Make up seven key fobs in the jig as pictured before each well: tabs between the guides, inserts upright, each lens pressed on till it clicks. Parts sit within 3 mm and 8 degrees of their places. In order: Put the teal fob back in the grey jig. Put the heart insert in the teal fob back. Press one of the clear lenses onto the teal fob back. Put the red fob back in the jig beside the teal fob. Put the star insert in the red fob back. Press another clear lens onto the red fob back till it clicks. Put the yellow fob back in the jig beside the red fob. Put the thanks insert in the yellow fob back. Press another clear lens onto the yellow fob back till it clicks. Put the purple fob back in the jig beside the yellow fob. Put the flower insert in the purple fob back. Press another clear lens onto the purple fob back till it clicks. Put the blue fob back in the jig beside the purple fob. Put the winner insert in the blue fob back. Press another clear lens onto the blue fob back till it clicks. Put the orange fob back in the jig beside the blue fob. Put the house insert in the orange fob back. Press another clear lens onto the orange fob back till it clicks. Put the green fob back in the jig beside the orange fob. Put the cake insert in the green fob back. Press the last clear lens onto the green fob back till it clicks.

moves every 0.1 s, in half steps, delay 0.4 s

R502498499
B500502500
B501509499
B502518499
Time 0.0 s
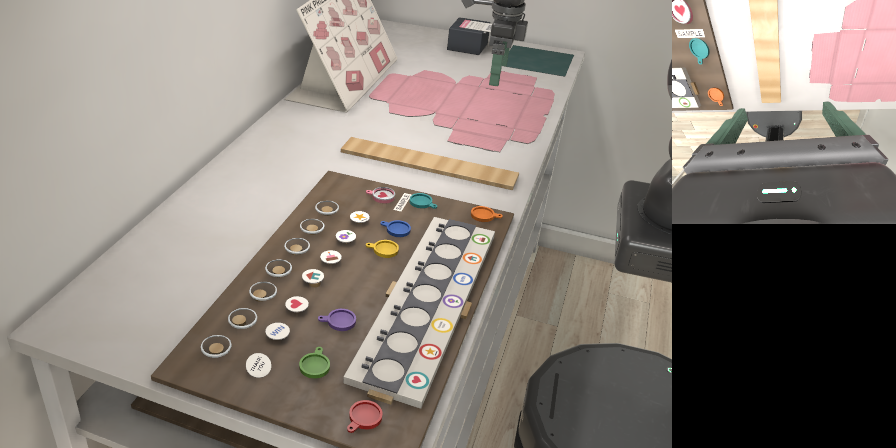C534 R591659640500600500532500595110e654557587

B503528499
B504536498
B506543497
B507550497
B507556497
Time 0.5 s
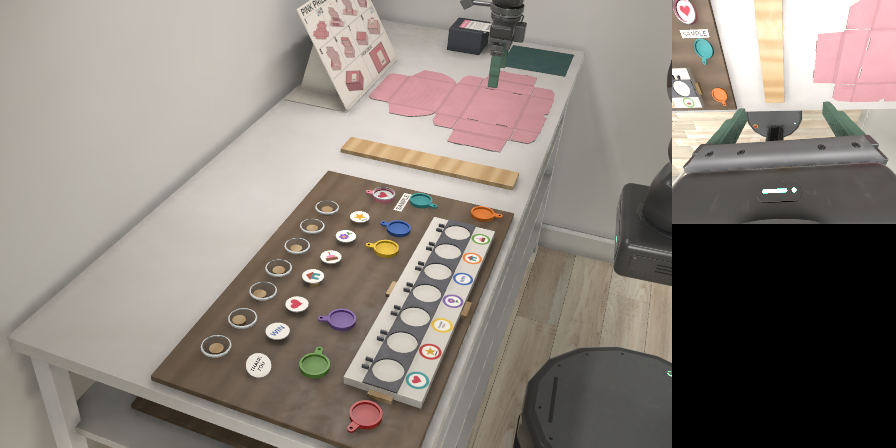C534 R589659634500600500532500595110e651557581

R500500497 B507561496
B507565496
B508567496
B509569496
B509569495
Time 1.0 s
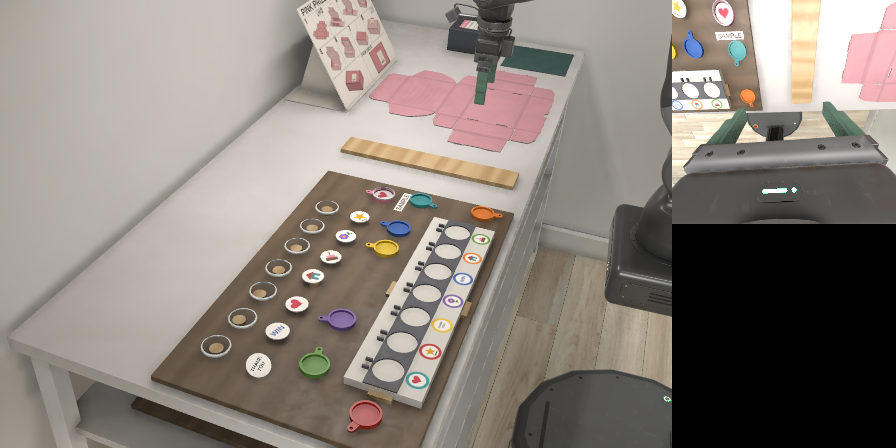C534 R577659609500600500533500594110e639557556

B508568496
B508566496
B508563496
B507558496
B506553497
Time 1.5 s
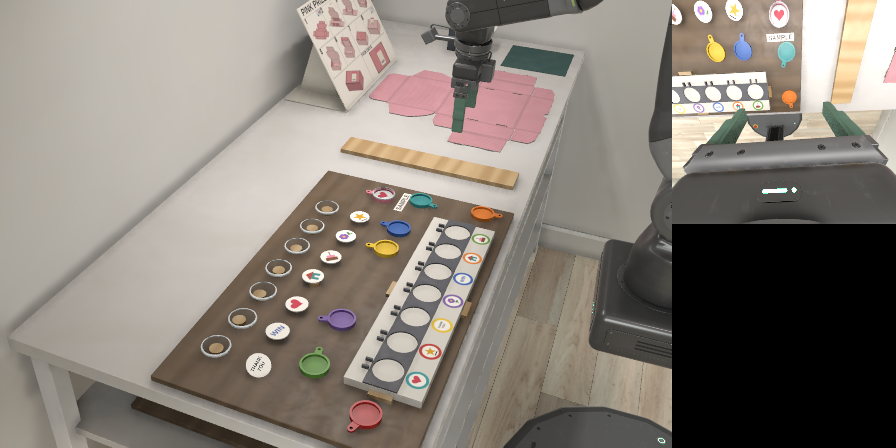C534 R563659581500600500534500594110e626557529

B505546497
B505539498
B504531498
B503523499
B501514499
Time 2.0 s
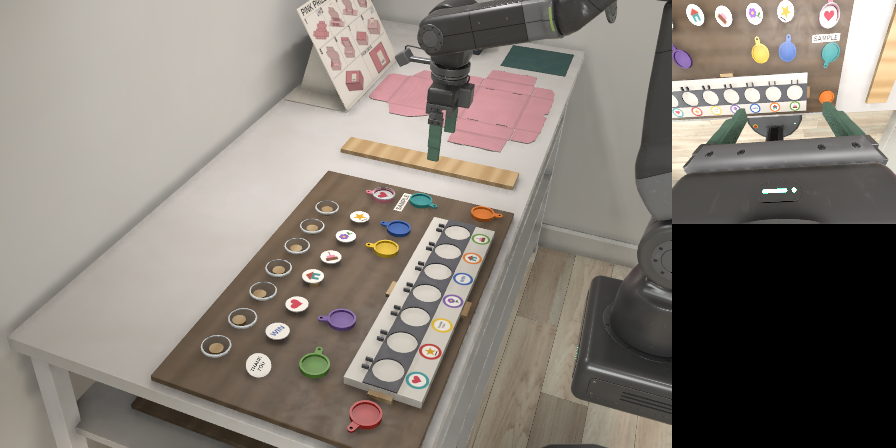C534 R549659553500600500536500593110e611557500

hold
hold
hold
hold
hold
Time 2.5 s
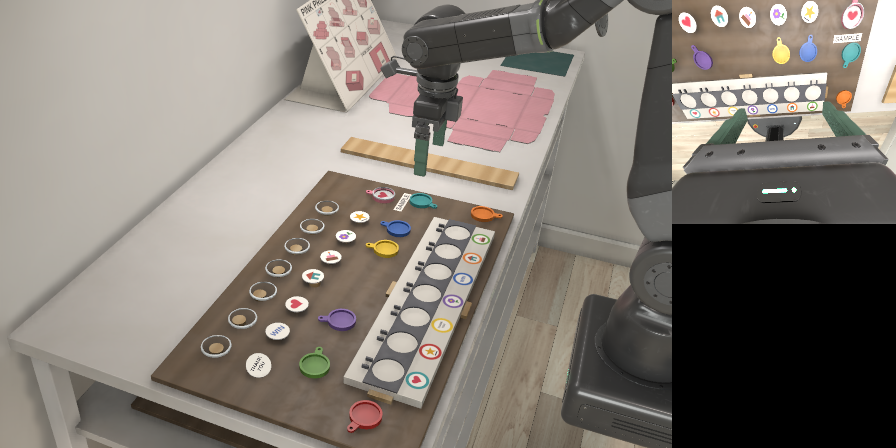C534 R543659542500600500536500593110e604557487

R501502502500494500460
R502506509500484500460
R505516522500464500460
R506526536500444500460
R506542552500430500475
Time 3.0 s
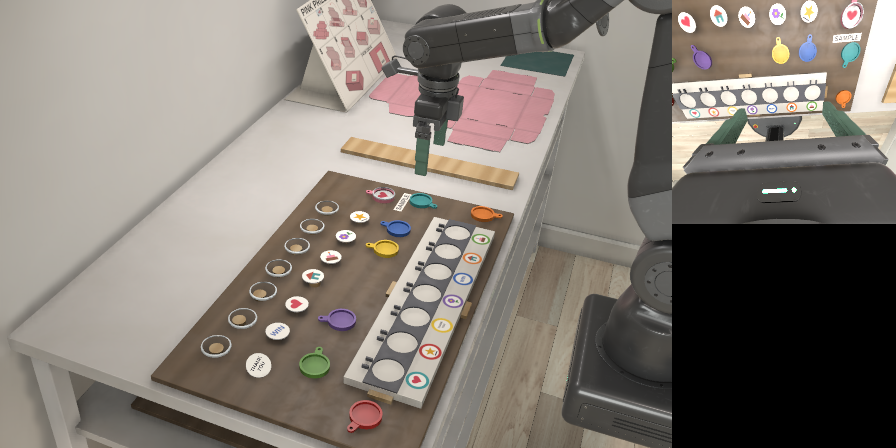C534 R544659543500600500535500594110e604557487

R508554563501424502500
R507562569501420502500
R509564571500420500500
R510566569500420500500
R510566569501420502500
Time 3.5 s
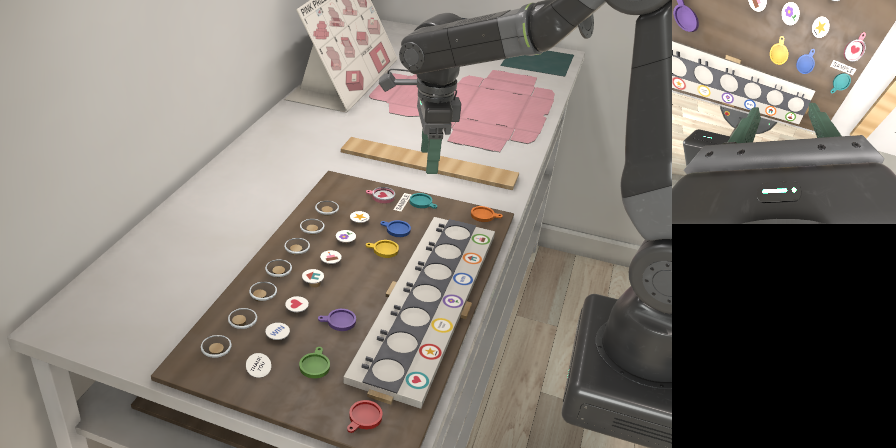C534 R545668554500600500483500598062e597561495

R510564569503422500500
R509564568503422500500
R508564566501420502500
R509562562501420502500
R509556555503422500500
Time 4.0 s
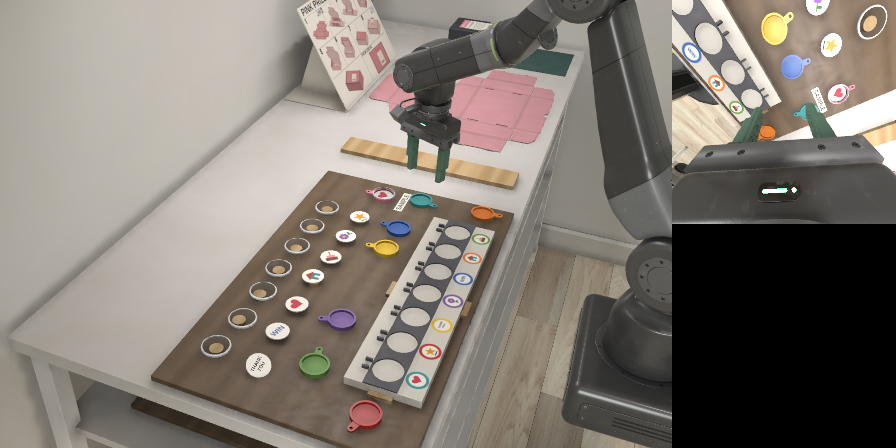C534 R547685572500600499425500566062e589569509

R507548546502426499500
R505536535500436500500
R503524523501450502500
R502512512501468502500
R501504504500484500500
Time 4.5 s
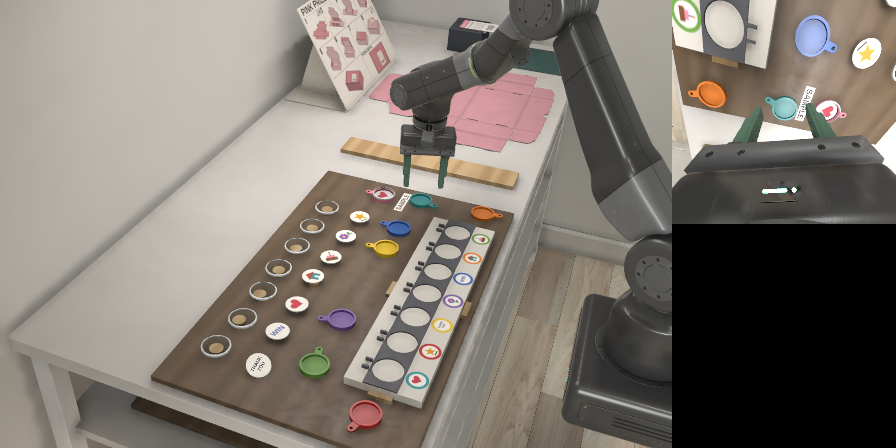C534 R548703590500600500400500492062e581583528

R502500499500494500500
hold
hold
hold
hold
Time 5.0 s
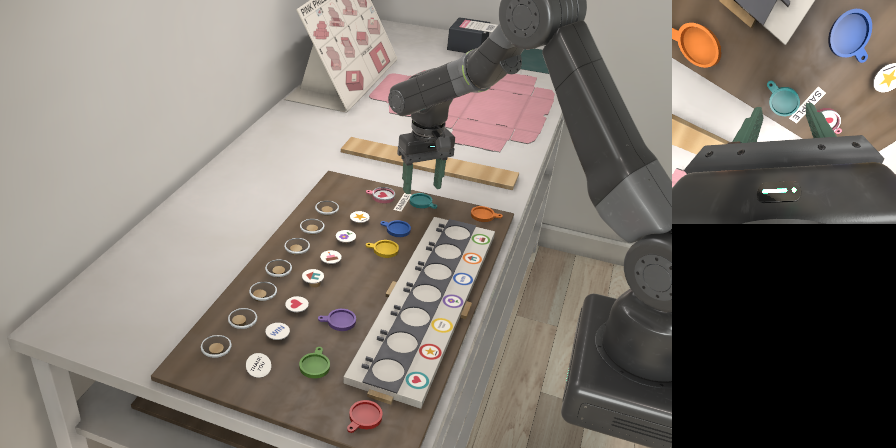C534 R549707594500600499406500465062e580587531

hold
hold
R502496496
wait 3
R499508496
R498518491
R499526493
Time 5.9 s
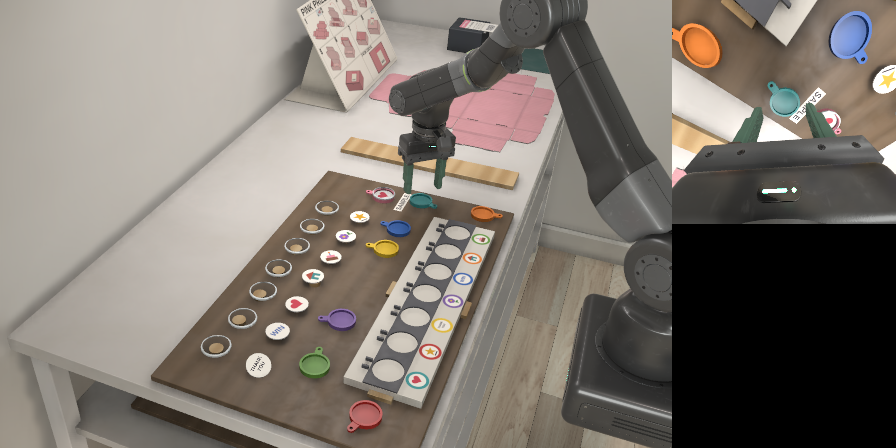C534 R549706593500600500406500465062e580586531

R500528497
R502520499
R502508499500500500482
hold
R500498497
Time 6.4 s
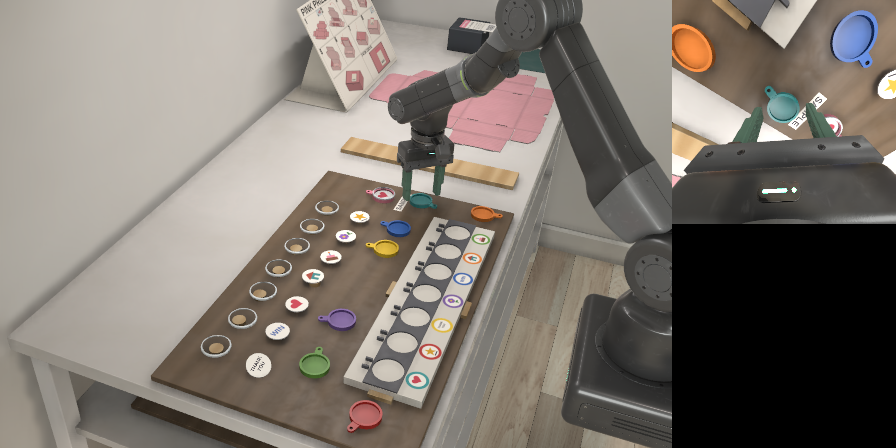C534 R549712593500600500406500465062e578589532

hold
hold
hold
R502496499
R502486499
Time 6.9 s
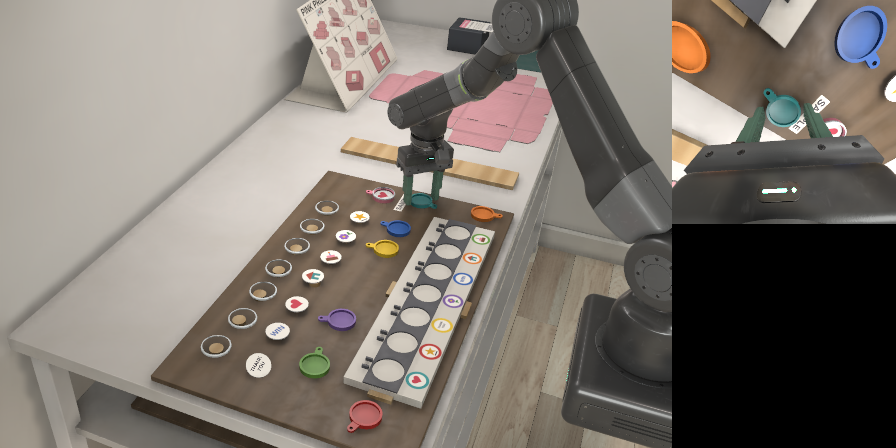C534 R549713593500600499406500465049e578590533

R500472497
R499456486503504500500
R496450473502512499500
R490462441500530500500
R483482413498546501500
R480492393500560500500
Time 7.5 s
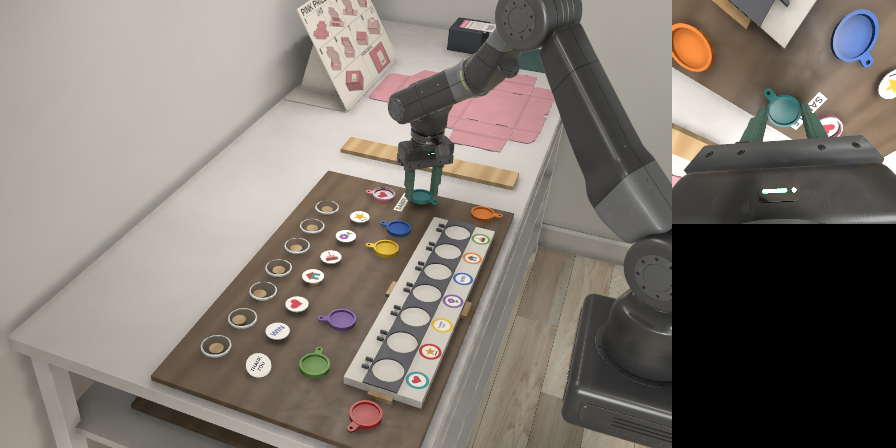C534 R548709592500600500406500466048e579588532

R479496388500568500500
R480498387500572500500
R480500387498572501500
R479500388498572501500
R479498388498572501500
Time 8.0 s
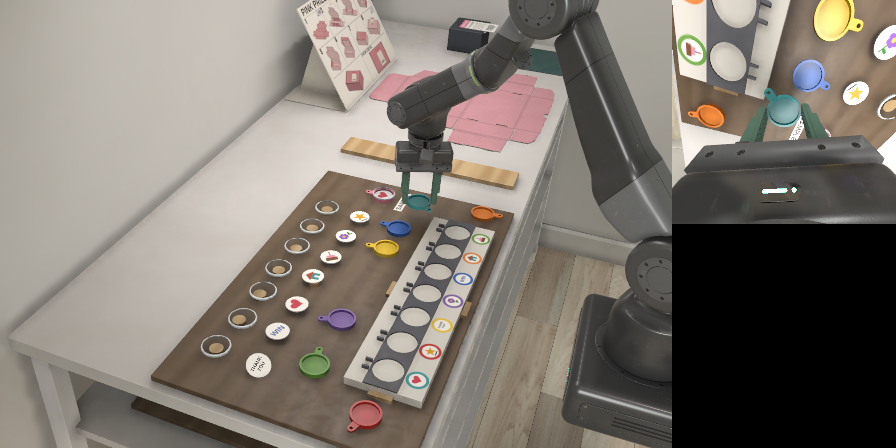C534 R545703572500600501400500504048e580578519

R479498388499572498500
R479498388499572498500
R479500388498574501500
R481498389498574501500
R481498389498572501500
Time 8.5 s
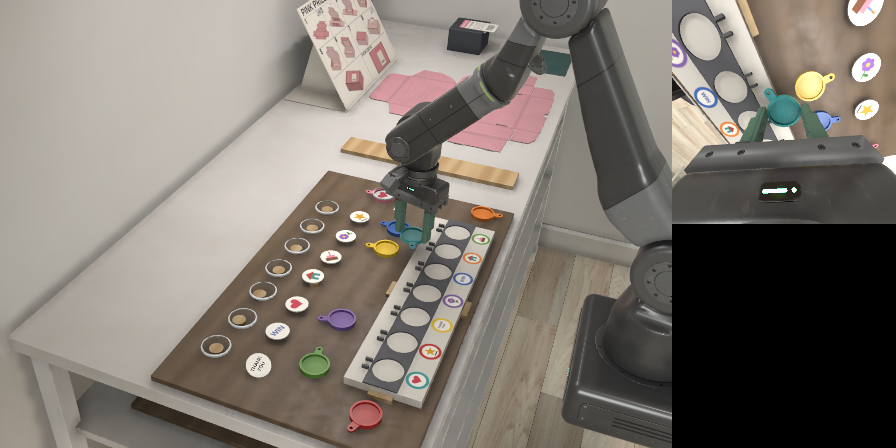C534 R539703542500600501425499566048e578571502

R479500388498572501500
R479502388498572501500
R480502390498574501500
R478502391498574501500
R477504390497572500500
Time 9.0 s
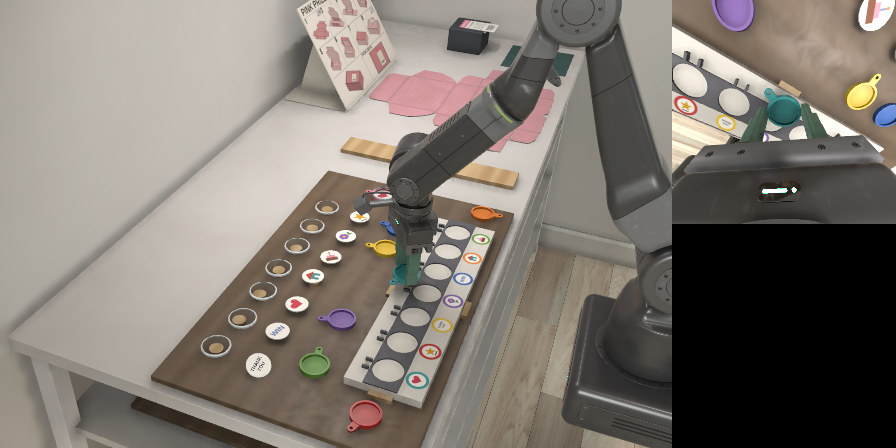C534 R533703508500600501490499599048e577567482

R477504390497570500500
R481504394500566500500
R483502410500556500500
R486502429498542501500
R490500456498526501500
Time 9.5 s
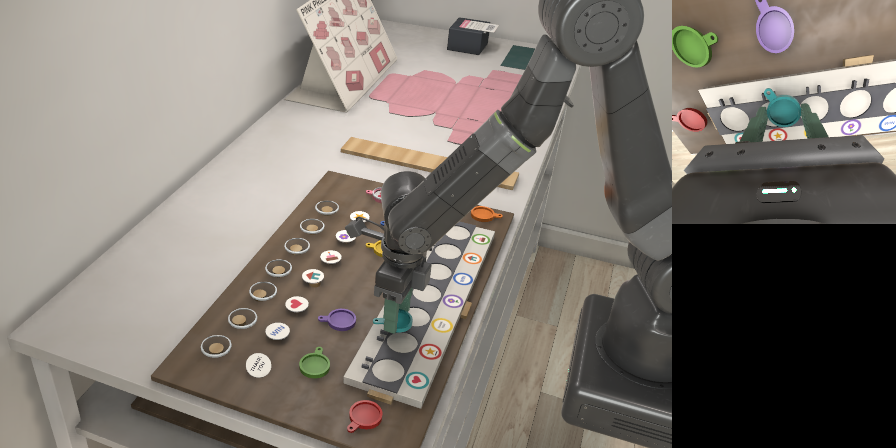C534 R528704481500600500549500587048e576567469

R496498480498512501500
R499498493
hold
hold
hold
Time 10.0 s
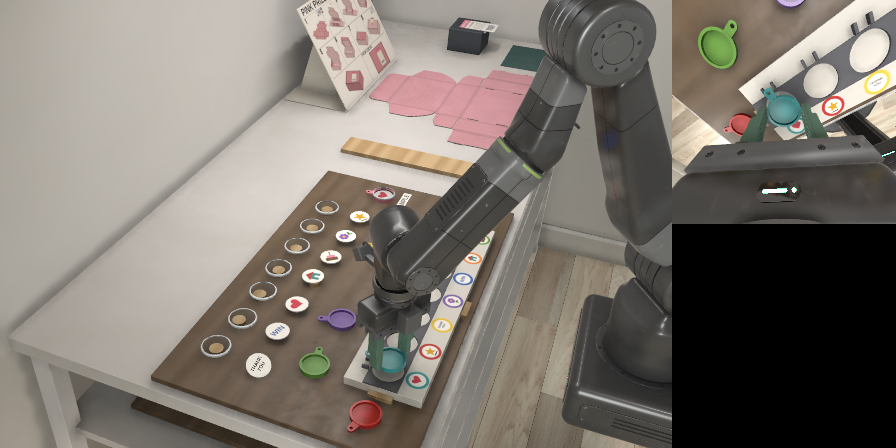C534 R524705462500600501579500562048e575569457

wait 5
R504500505
R502500506
R503498503500502500500
R501498502
R501498502500500500500
hold
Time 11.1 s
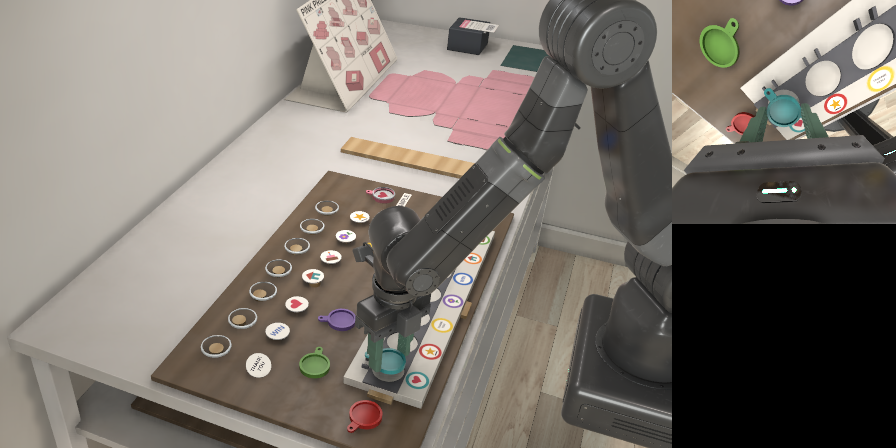C534 R524705462500600500579500561048e575569457

hold
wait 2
R502504499
R500510497
R500516497
R502518499
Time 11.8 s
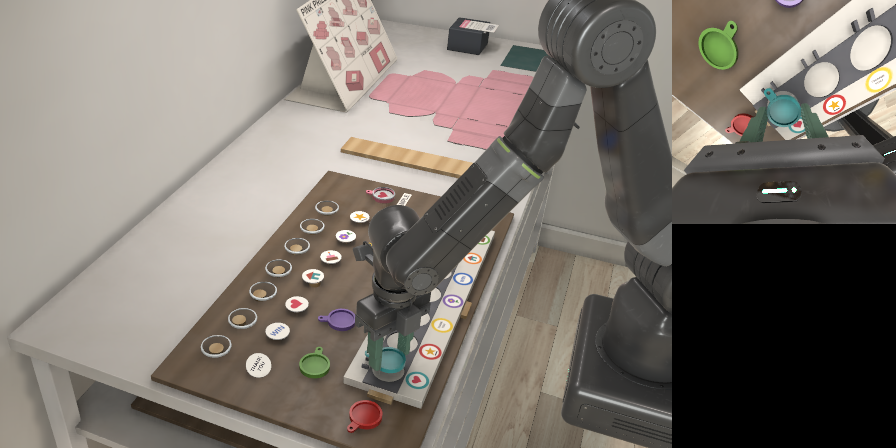C534 R524705462500600500579500561048e575569457

R503514500
R501510502
hold
hold
R501500502
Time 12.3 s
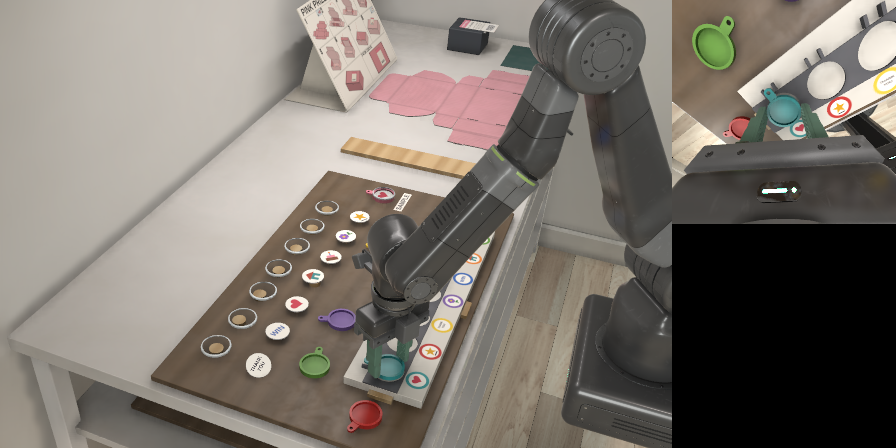C534 R524709461500600500579500561048e572571456

R501494502
R501492502
hold
R503498500
R503502500
R503506500
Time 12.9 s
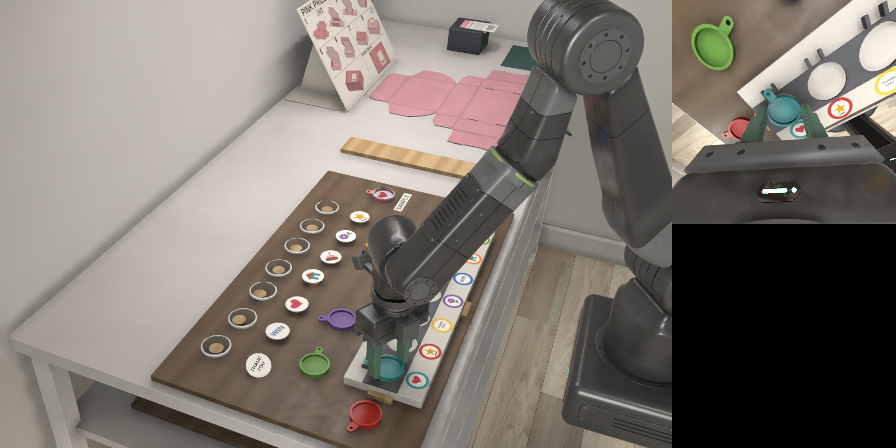C534 R524708461500600500579500561048e572571456

R501506502
R501504502
hold
hold
R501498502
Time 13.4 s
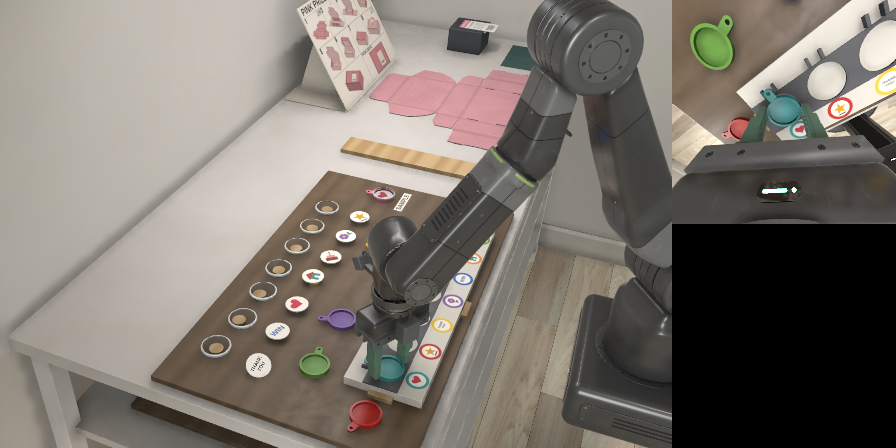C534 R524709461500600500579500561048e572571456

R501488502
R503480500
R503478500
R501482502
hold
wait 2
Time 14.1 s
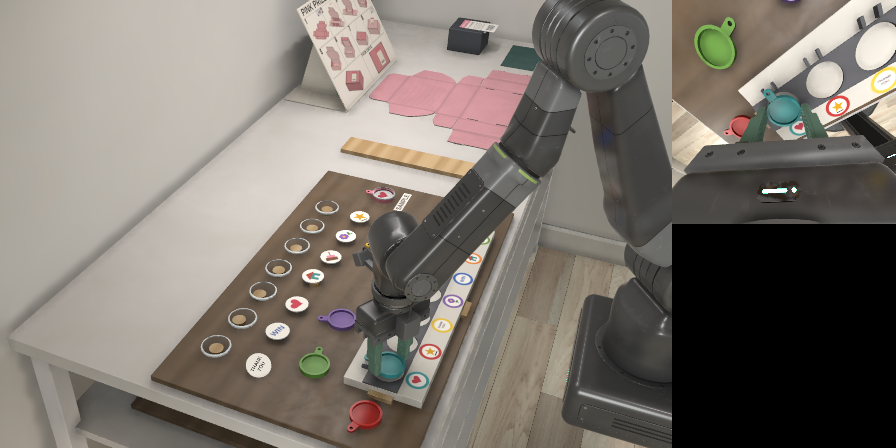C534 R524706461500600500579500561048e574569457

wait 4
R503502500500502500500
R501510502
R501516502
R501518502
R503516500
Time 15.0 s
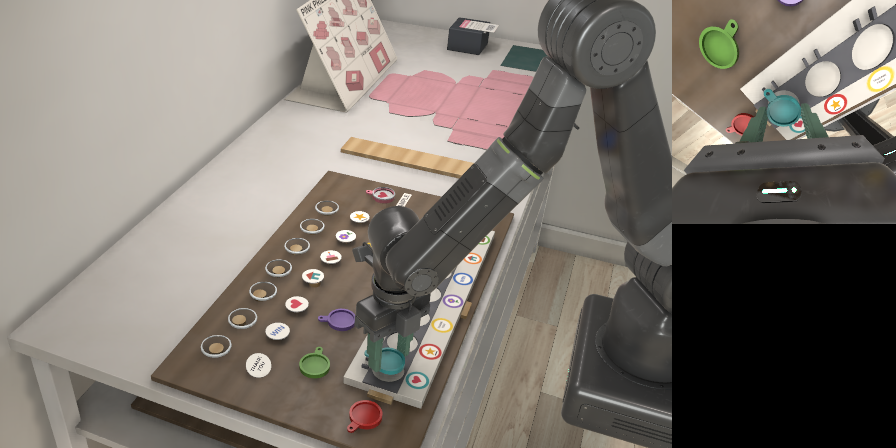C534 R524705462500600500580500560048e575569457

R503510500
R501504502
R501502502
hold
hold
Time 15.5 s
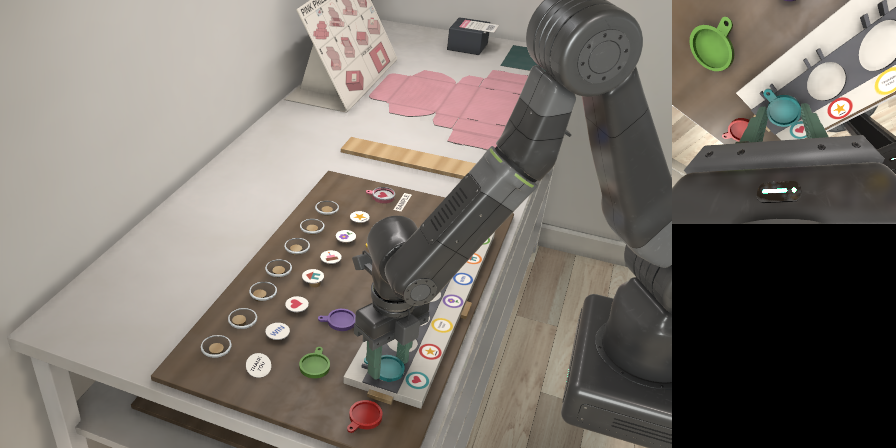C534 R524709462500600500580500560048e571571456

R501502502498500501510
R501502502498500501509
hold
R501502502500500500500
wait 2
R503492500
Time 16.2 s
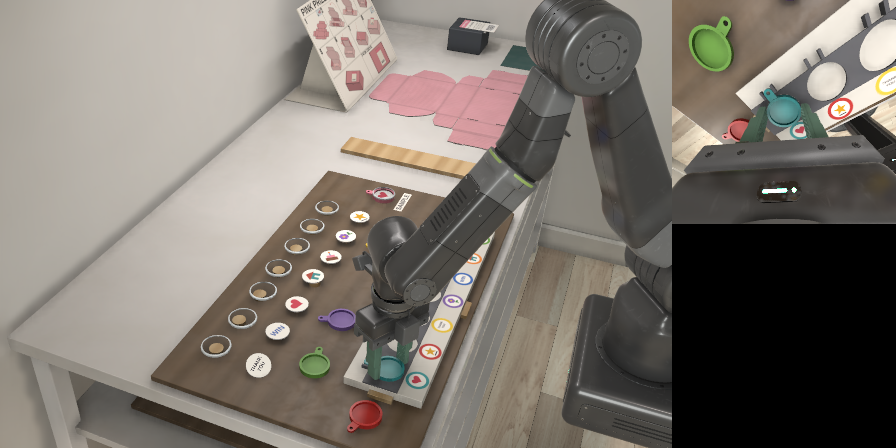C534 R524709462500600500580500560050e571571456

R503482500
R498474504500496500494
R490472513500492500500
R474478532500484500500
R453490554500474500500
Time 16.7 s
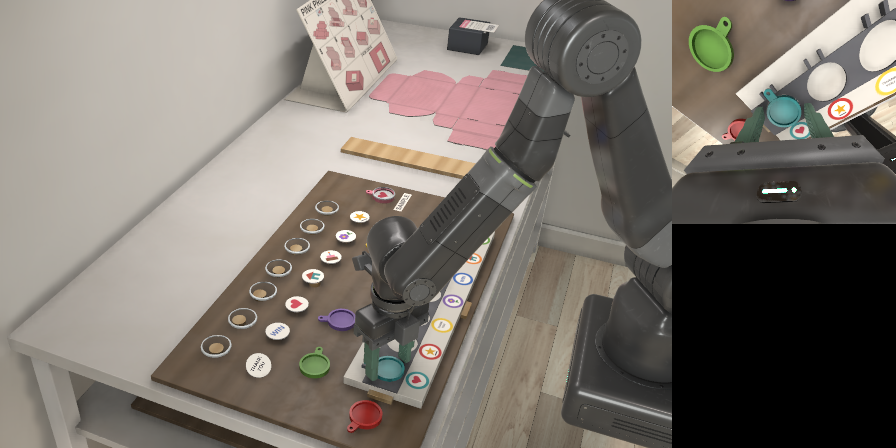C534 R524708462500600500580500560057e572571457

R438498569500468500500
R431500577500466500500
R429500581500466500500
R429500581500466500500
R430502578501464502500
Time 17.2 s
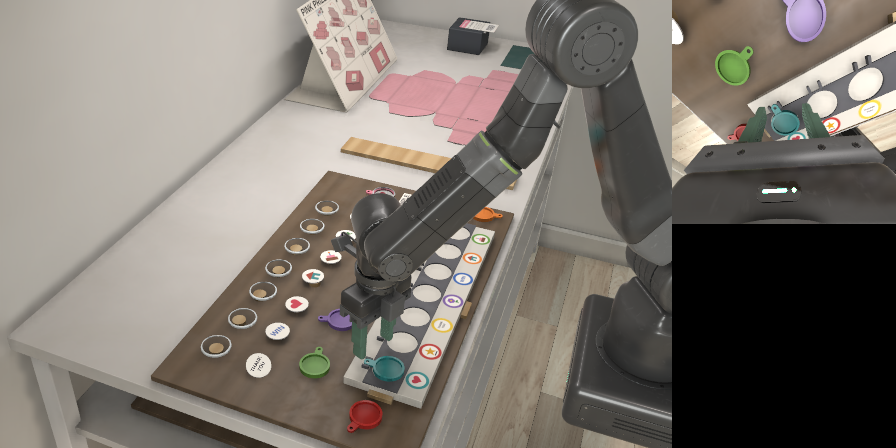C534 R514704472500600500567500574051e570572463

R431506577501464502500
R438512569501466502500
R450514556500470503500
R468512539498476501500
R482506522500484500500
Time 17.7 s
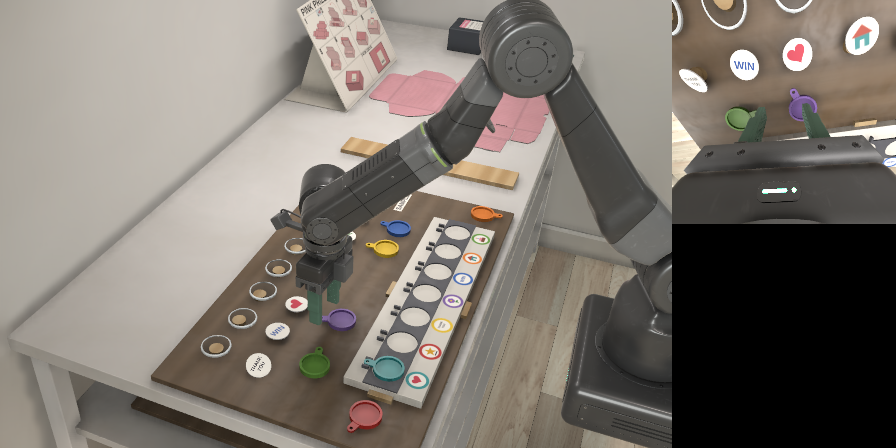C534 R494705493501600500540500592051e557581474

R494502508
R500498503501498502500
hold
hold
hold
